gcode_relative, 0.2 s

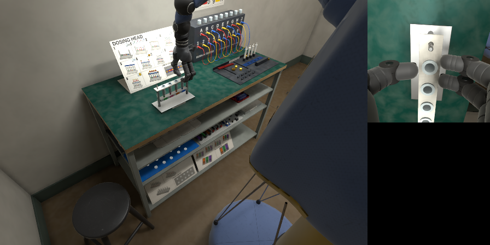R 718 -61 931, 2 0 -100, -100 8 -2, 28, tips 0 -26 158, 15 24 160, -15 25 160. Base. Camera 26 554 1474, 54 -49 -68, -67 -74 -1

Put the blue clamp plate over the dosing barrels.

G91 G1 X0.7 Y0.1 Z6.9
